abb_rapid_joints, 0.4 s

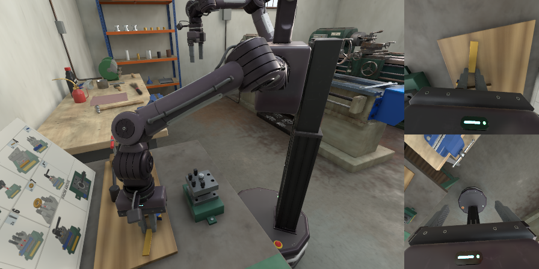R joints 156 3 -125 83 -77 68 157, 444 -19 358, 0 0 -100, 0 -100 0, 110. L joints -12 108 -23 71 -61 27 11, 325 689 23, 0 0 -100, 91 42 0, 15. Torso joints 692. Base. Camera 60 961 481, 31 -83 -47, -94 -34 -3
T_ROB_R: MoveAbsJ [155.8,3.0,-124.5,83.2,-76.7,67.9,156.9], vmax, fine, tool0;
T_ROB_R: g_MoveTo 110.0;
T_ROB_L: MoveAbsJ [-11.8,107.9,-22.9,70.9,-61.3,27.4,11.1], vmax, fine, tool0;
T_ROB_L: g_MoveTo 14.9;
Set_torso [692.1];
Set_base [0.0,0.0,0.0];

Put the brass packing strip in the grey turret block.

T_ROB_R: MoveAbsJ [155.8,3.1,-124.4,83.4,-76.7,67.8,157.0], vmax, fine, tool0;
T_ROB_L: MoveAbsJ [-7.0,110.3,-25.8,72.7,-63.4,28.4,11.3], vmax, fine, tool0;
T_ROB_L: g_MoveTo 0.4;
